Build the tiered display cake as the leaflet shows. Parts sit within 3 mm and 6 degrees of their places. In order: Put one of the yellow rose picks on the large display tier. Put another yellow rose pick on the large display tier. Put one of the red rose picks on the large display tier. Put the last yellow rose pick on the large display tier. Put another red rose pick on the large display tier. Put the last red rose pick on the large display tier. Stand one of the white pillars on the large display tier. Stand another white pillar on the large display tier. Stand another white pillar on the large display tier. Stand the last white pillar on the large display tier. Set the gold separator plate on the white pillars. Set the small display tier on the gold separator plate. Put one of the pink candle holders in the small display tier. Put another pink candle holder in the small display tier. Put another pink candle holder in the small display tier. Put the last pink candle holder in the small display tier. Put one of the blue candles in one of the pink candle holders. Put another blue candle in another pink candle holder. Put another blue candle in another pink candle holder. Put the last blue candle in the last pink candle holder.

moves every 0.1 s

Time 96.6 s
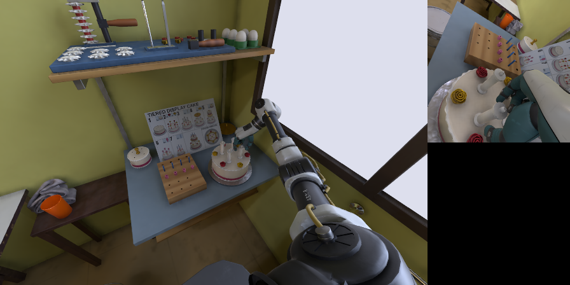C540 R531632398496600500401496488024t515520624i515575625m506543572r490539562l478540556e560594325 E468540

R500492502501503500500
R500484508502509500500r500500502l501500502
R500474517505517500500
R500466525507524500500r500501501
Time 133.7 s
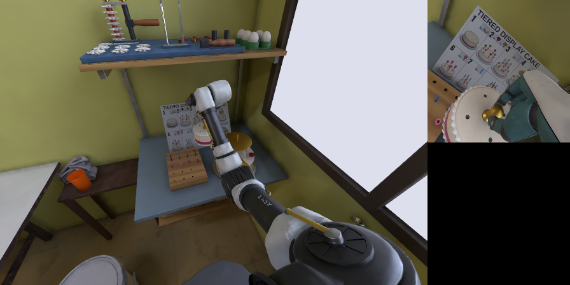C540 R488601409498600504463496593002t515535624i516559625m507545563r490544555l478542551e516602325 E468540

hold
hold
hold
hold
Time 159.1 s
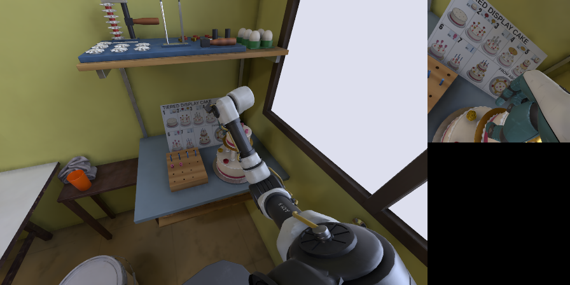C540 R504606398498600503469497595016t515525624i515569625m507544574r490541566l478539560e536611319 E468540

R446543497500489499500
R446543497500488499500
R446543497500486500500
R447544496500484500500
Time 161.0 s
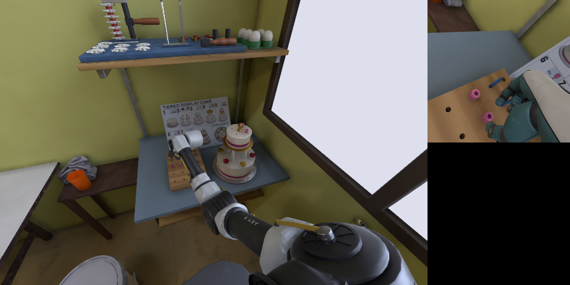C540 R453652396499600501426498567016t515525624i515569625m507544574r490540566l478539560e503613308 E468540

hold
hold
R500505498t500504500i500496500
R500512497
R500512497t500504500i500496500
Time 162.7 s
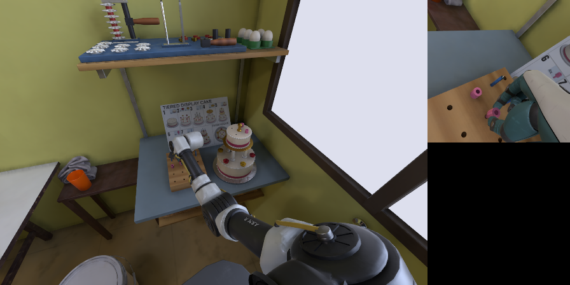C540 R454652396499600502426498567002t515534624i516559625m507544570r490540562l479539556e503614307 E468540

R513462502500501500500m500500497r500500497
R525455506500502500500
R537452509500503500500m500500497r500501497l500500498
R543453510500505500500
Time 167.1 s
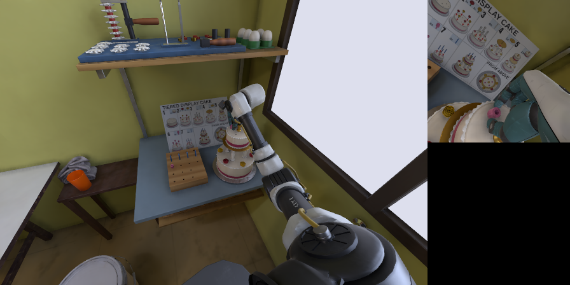C540 R519605409500600503470497595010t515529624i516564625m507545564r490542556l478541551e549604323 E468540

Rm500500506r500498507l501498506
R499497498m499500506l500499503
R497491498m499500502r500500504
R494484498500499501500m500500502r500500502l500500502
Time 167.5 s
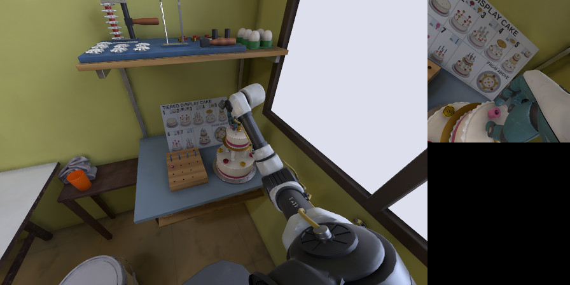C540 R519604408500600503470497595015t515526624i515569625m506544571r490541563l478540556e548603323 E468540

R483486495500497501500m500500502r500500502
R470495492500496500500r500500502
R457510490500494500500m500500502l500500502
R448523489500492500500m500500502
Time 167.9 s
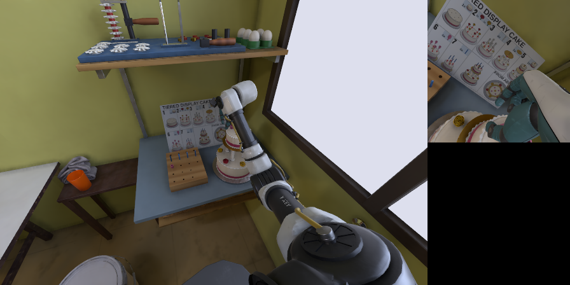C540 R507603406499600503465497593015t515526624i515569625m506544573r490541566l478540558e537605324 E468540

R445532488500490500500l501500501
R446536487500490500500
R448537487500490500500
R448538487500490500500
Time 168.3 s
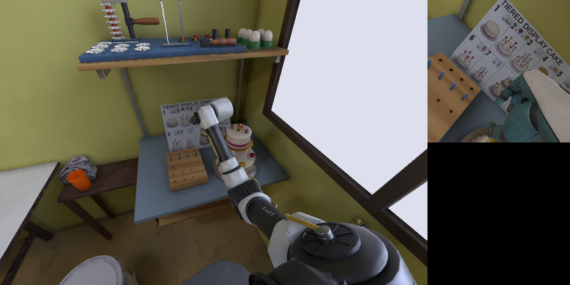C540 R485618401499600502451497587015t515525624i515569625m506544574r490541566l479540559e521612316 E468540

R448538488500490500500
R447539488500489500500
R447538488500489500500
R447538487500489500500
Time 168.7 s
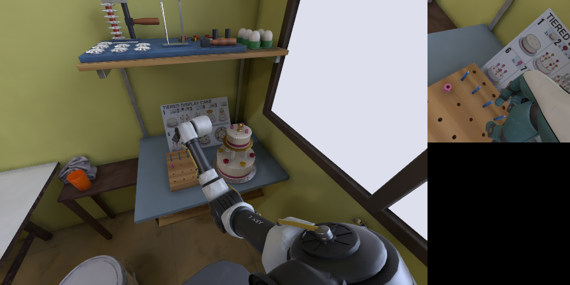C540 R463635397499600502438498579015t515525624i515569625m506544574r490541566l479540559e506614309 E468540

R450535488500489500500
R455532489500490501500
R467524492500492501500
R480518494500495500500
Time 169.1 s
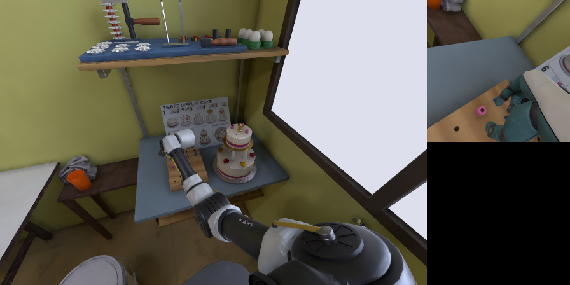C540 R445649393498600500428499569015t515525624i515569625m506544574r490541566l479540559e497612306 E468540

R491508497
R497502498
hold
hold
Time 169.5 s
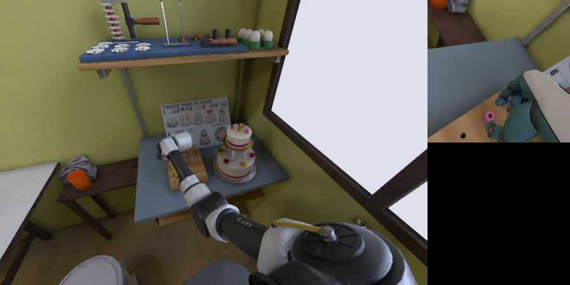C540 R442652392499600501426499568015t515525624i515569625m506544574r490541566l479540559e495611305 E468540

R500505499501499500500t500503500i500496500
R500511499
R501512499i500496500
R500507499t500503500i500496500
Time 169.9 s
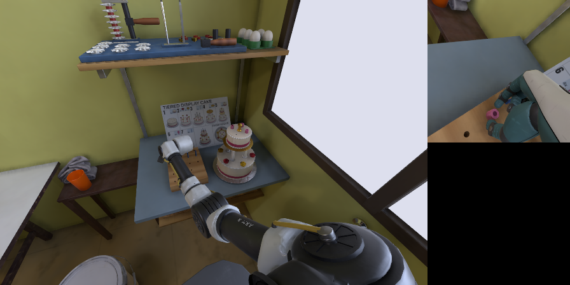C540 R443657392499600501426498567011t515528624i515565625m506544574r490541566l479540559e496611305 E468540

Ri500496500
R500499498t499503500i500495500
Ri500495500
Rt500503500i501495500
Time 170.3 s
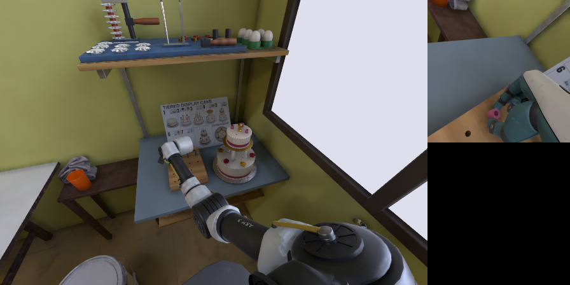C540 R443657392498600501426498567005t515531624i516559626m506544574r490541566l479540559e496612305 E468540

Ri500495500
Ri501497499
Rt501506498i501493497m500500498r500500498l500500499
R500497499t501511497i502489496m500500497r500500497l500500497
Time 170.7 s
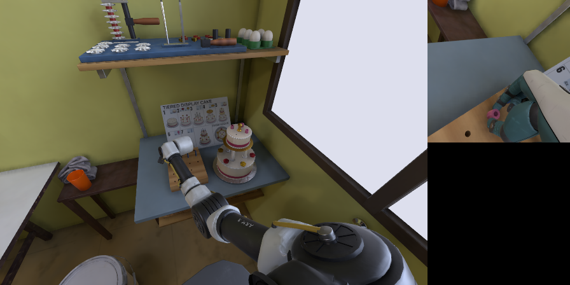C540 R443657392498600501426498567004t515532624i516557625m506544573r490541565l479540558e496612305 E468540

R500489499i501490496m500500497
R500481499t501511497m500500497r500500497l501500498
R502479499i502490497m500500497r500500497l501501498
R507480498500498500500m500500497l501501498
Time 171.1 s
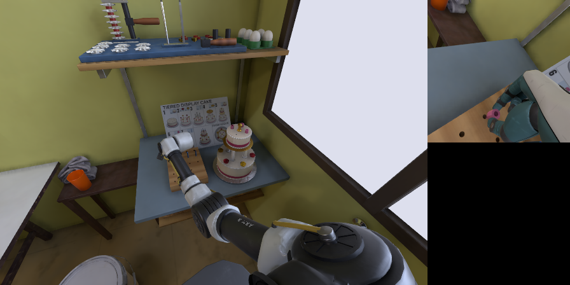C540 R443652393498600501426498567003t515532624i516557625m506544570r490541562l479540556e496611305 E468540

R518476499500495500500m500500497r500500497l500500498
R530469500500492500500m500500497l500500498
R540461500500489500500
R547456500499486500500t502511497m500500497r500501498l500501498
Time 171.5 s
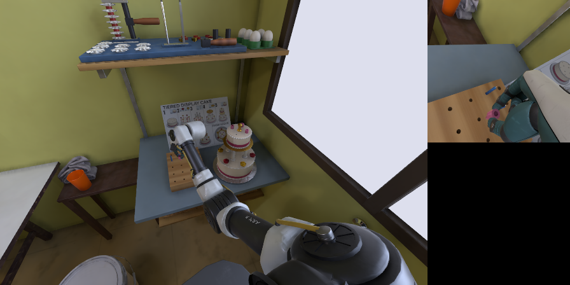C540 R457637393498600502418497557003t514532624i517557626m506544566r490540559l479541553e504613309 E468540

R551453500499485500500
R552452500500484500500
R551453500500484500500m500501498r499501498l500501499
R551453501499484500500
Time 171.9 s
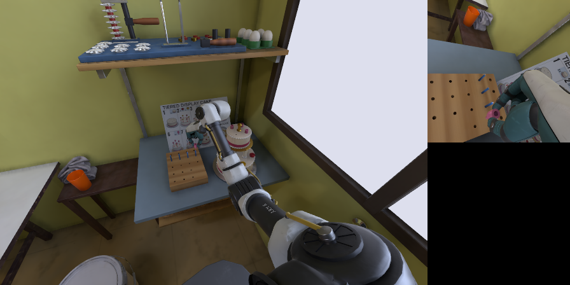C540 R478618393498600502407498537003t515532624i517557626m506545563r490542557l478542551e523610319 E468540

R553455501499484500500
R555457501499484500500
R559462502499485500500
R560467503499487500500
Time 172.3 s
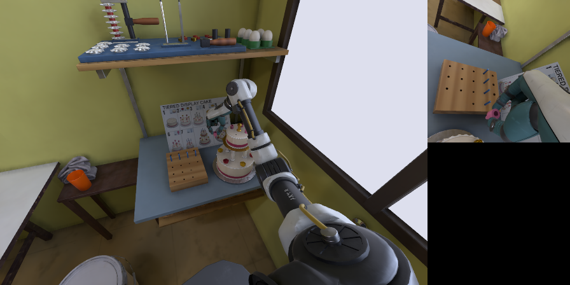C540 R502602395498600500401498515004t515532624i517557626m506545563r490542556l478542551e543597328 E468540

R558474503500490500500
R552482502500492500500
R538493501500494500500
R523501500
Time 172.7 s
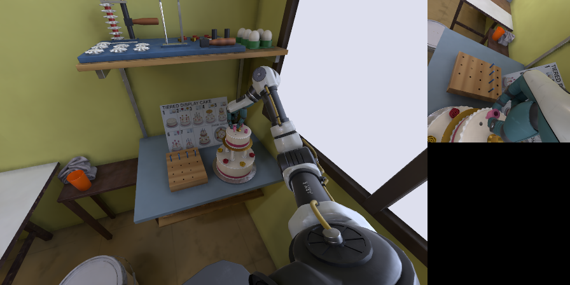C540 R521597396498600500400498504004t515532624i517557626m506545563r490542556l478542551e558587330 E468540

R509503499499499500500
R502500499t503510497r500501500
hold
hold
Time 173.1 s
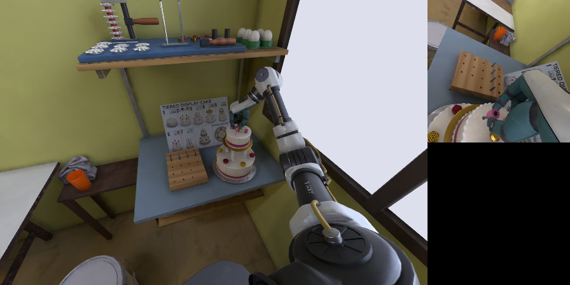C540 R522598396498600499400498504004t516532624i517557626m506545563r490543556l478542551e560587330 E468540

hold
R499501498500500501500
R499503499
R499504499500500501500
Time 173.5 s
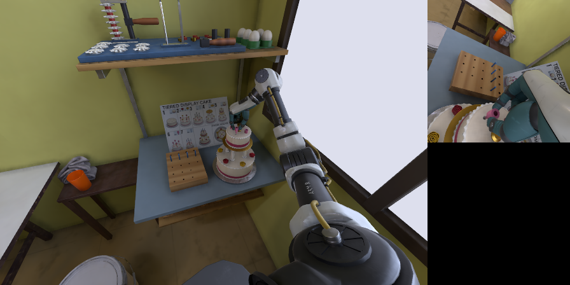C540 R522599397497600499400497504004t516532624i517557626m506545563r490543556l478542551e560587329 E468540

R499504498
R499504498
R500504498500500500500
R500504498
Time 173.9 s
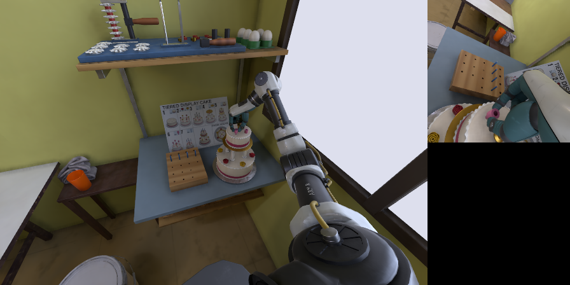C540 R522602396496600499400496504004t516532624i517557626m506545563r490543556l478542551e561588329 E468540

R500504499
R499504499
R499504498
R499502498
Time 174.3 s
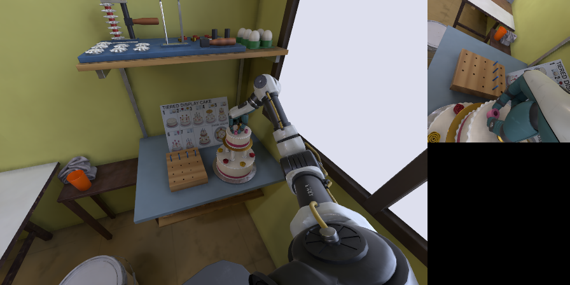C540 R522604396496600499400496504004t516532624i517557626m506545563r490543556l478542551e561589328 E468540

R500501498
hold
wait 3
R499498499t501507498i501493497
Rt500502500i500498500
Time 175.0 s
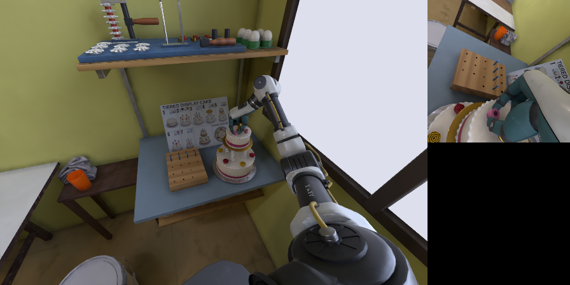C540 R522605397496600499400496504004t516532624i517557626m506545563r490543556l478542551e561589328 E468540

Rt500499500i500502500
Rt500496500i500503500
Rt500493500i499509500m500500501r500500501l500500501
Rt500491500i499511500m500498504r500499502l500498503
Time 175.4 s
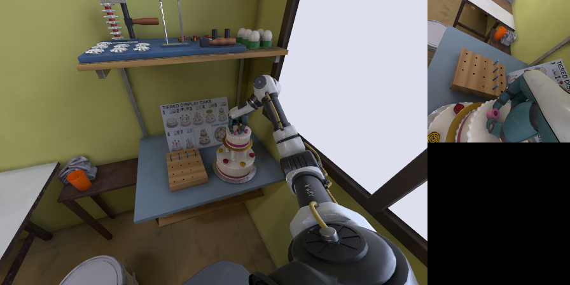C540 R522605397496600499400496504010t516528624i516562626m507545563r490543556l478542551e561589328 E468540

Rt500496500i499507500m500497506r500498506l501497504
Rm500500506r500499504l500499504
R500497498m500500506l500500502
R500491498t499501500m500500503r500500502l500500502
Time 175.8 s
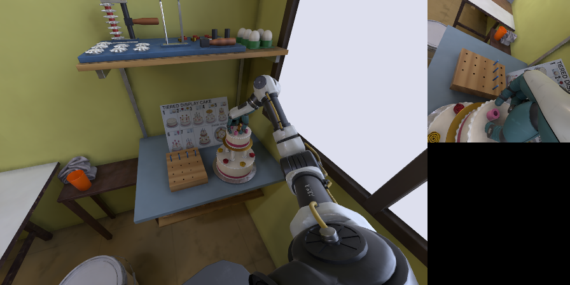C540 R522605397496600499400496504017t516524624i515569626m507544570r490541561l478540556e561589328 E468540

R499487499m500500502
R494487500500502500500m500500502r500500502
R488490502500505500500r500500502l501500502
R479492506500508500500m500500502r500500502
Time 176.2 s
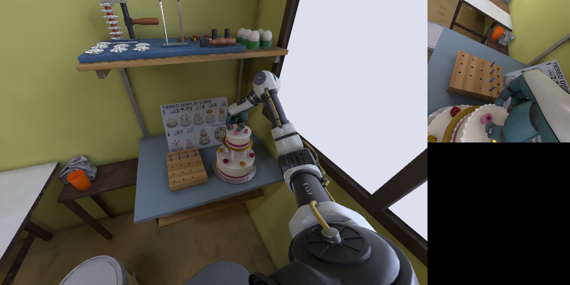C540 R520600397496600499400496507016t515525624i515569626m507543573r490541564l478540557e558588329 E468540

R472493510501512501500r500500502
R466495512501515501500l500500501
R465499512501517501500r500499501l500499501
R466507510501518501500
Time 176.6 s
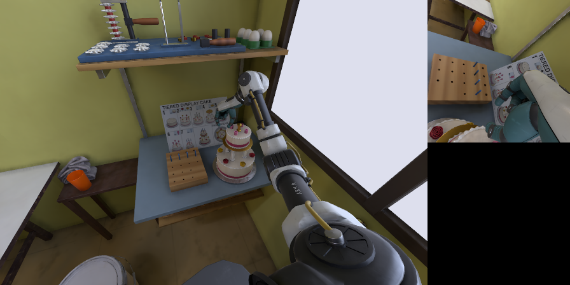C540 R507599403495600500404495527016t515525624i515569626m507543574r490541566l478539559e547591331 E468540

R470517508501519500500
R471528508501520500500
R470535508501520500500
R470538508501519500500
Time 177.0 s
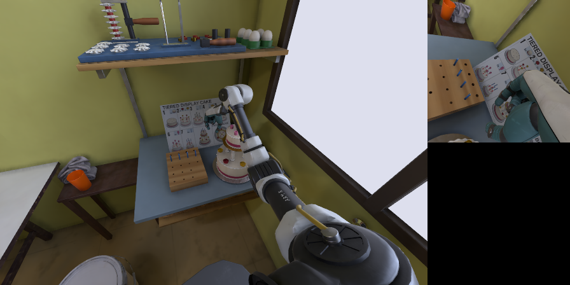C540 R494610407495600502416494553016t515525624i515569626m507543574r490540566l478539560e536600327 E468540

R471539507501519500500
R472540507501519500500
R473540506501518500500
R473539506501518500500
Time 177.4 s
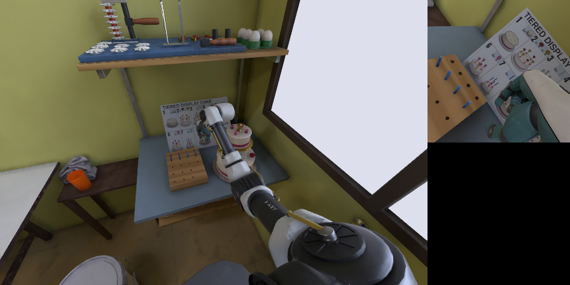C540 R483628411495600504433494574016t515525624i515569626m507543574r490540566l478539560e523608320 E468540

R475539506501517500500
R479533505501514499500
R483527504501511499500
R488519502501507500500
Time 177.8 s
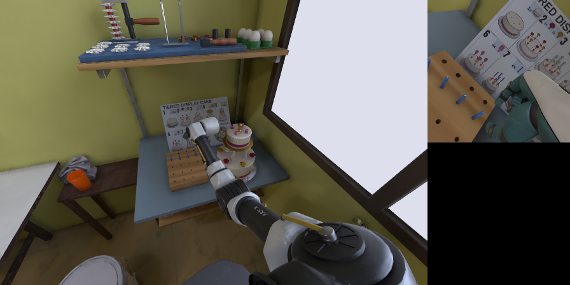C540 R474642414497600505450494586016t515525624i515569626m507543574r490540566l478539560e512610316 E468540

R493513500501504500500
R498505499500502500500
R499500499500501500500
hold
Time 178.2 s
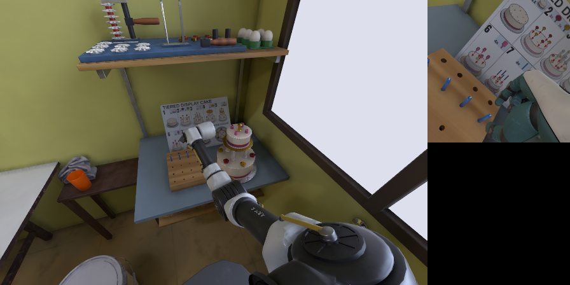C540 R472646414497600506454493588016t515525624i515569626m507543574r490540566l478539560e510610315 E468540

hold
R500508498t500504500i500494499
R500517497
R500516497t500504500i500495500
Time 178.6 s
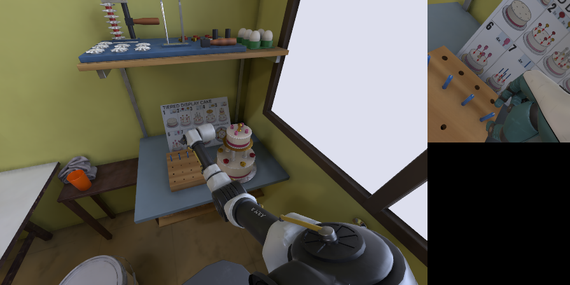C540 R472649414497600506454493588013t515527624i515566625m507543574r490540566l478539560e510610315 E468540

R500508498t500504500i500497500
R499502499i500496500
Rt500503500i500495500
Rt500503500
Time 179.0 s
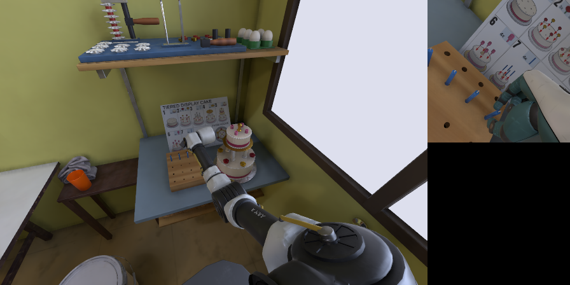C540 R472653414497600506454493588005t515531624i516560625m507543574r490540566l478539560e510611315 E468540

Rt500504500i500496500
Rt500504500i501495500
Rt500504500i501495500
Rt500504500i501495500
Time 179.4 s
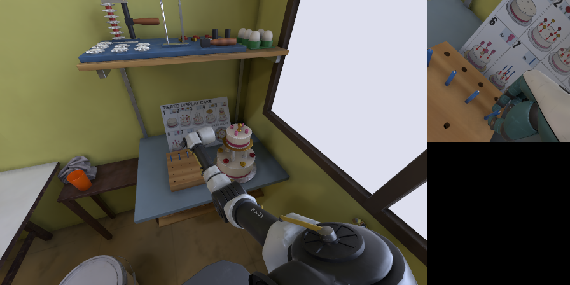C540 R472653414497600506454493588000t515535624i516555626m507543574r490540566l478539560e510610315 E468540

Rt500501499i500498499
Rt501505498i501494497m500500498r500501498l501501498
R500497498m500500497r500500497
R500490498t501506499m500500497r500500497l501500497
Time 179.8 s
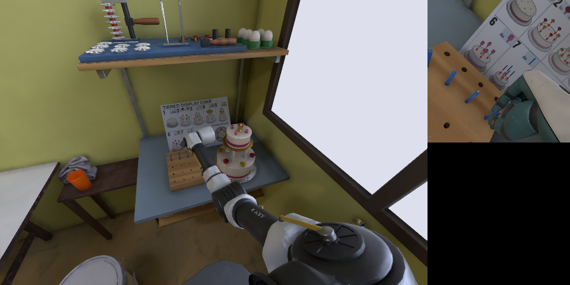C540 R472652414497600506454493588000t515536624i517554625m507543572r490540564l479539558e510611314 E468540

R500483499t500506499i500495499m500500497r500500497l500500498
R501480499m500500497r500500497l500500498
R504481499m500500497l500501498
R510479500500501500500
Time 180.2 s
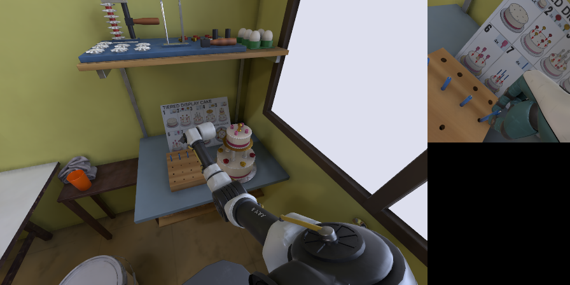C540 R472646414497600506454493588000t515536624i516554626m507543568r490540561l479540555e511610315 E468540

R516473502i501494498m500501498r500501498l500501498
R524463504500502500500
R530456504500502500500
R533452504500503500500
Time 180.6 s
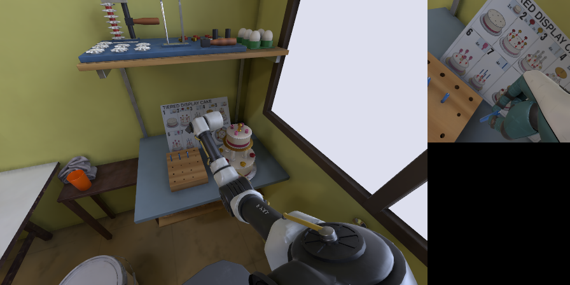C540 R482632416497600506456493590000t515536624i516554626m507544567r490541559l478541553e517609319 E468540

R534450505500503500500
R535449505500503500500
R535450505500503499500
R535449505500504499500
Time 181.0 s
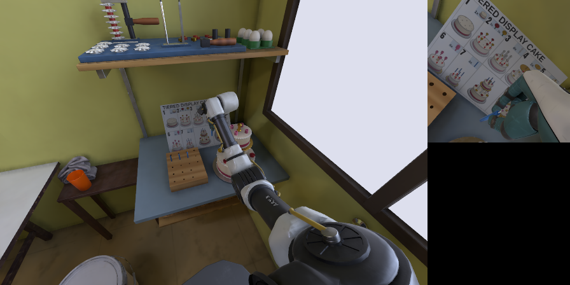C540 R497612419497600507460493591000t515536624i516554626m507544567r490541559l478541553e526602325 E468540

R534451505500505500500
R534455503500508500500
R532461500500510500500
R533471493500512500500
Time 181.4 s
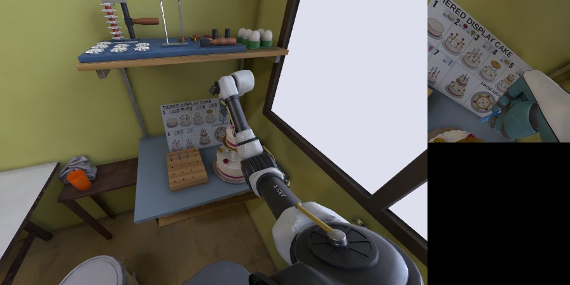C540 R511593420498600507470493595000t515536624i516554626m507544567r490541559l478541553e532594331 E468540

R535482487500512500500
R537488483500510500500
R536491482500507500500
R529495485500505499500
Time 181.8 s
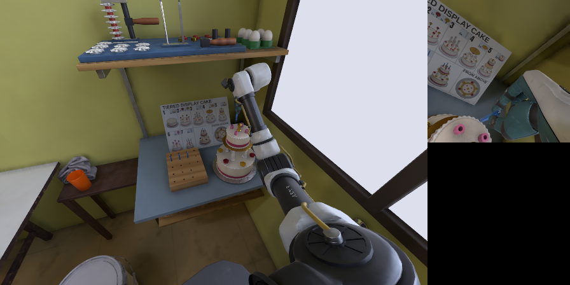C540 R526588415499600507485492599000t515536624i516554626m507544567r490541559l478541553e547594329 E468540

R518498490
R507499494499501500500
R501499497
hold
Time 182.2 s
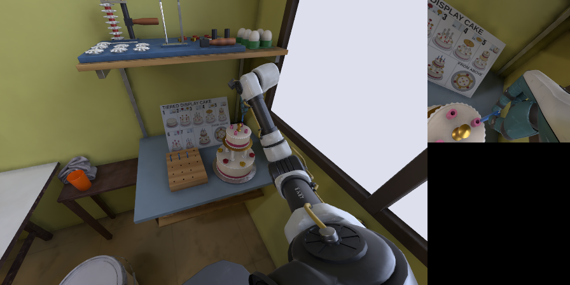C540 R531588412499600507487493599000t515536624i516554626m507544567r490541559l478541553e553594328 E468540

hold
hold
R500500499
R500503499500500501500
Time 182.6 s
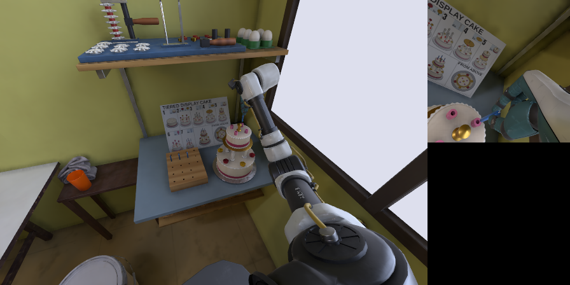C540 R531588413499600507487493599000t515536624i516554626m507544567r490541559l478541553e553594328 E468540

R500504499499500501500
R500504499499500501500
R499504499
R499504498
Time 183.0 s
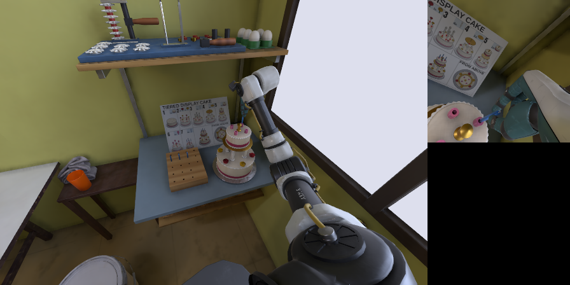C540 R531591413498600505487494599000t515536624i516554626m507544567r490541559l478541553e554595327 E468540

R499504498
R500504499
R500503499
R499503499
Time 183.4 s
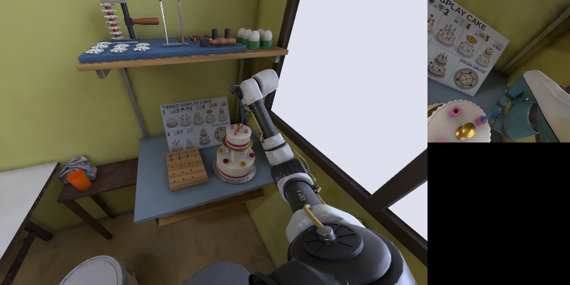C540 R531593413498600505487494599000t515536624i516554626m507544567r490541559l478541553e555596326 E468540

R499502498
R499501498
hold
hold
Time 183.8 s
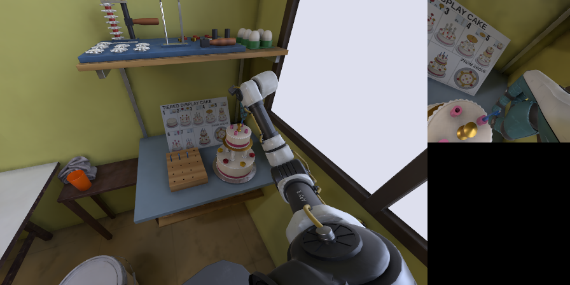C540 R531594413498600505487494599000t515536624i516554626m507544567r490541559l478541553e555597326 E468540

hold
Rt502505499i501496499r500501500
Rt500502499i500498499
Rt500499500i500501500r500499500
Rt500497500i500503500r500499500
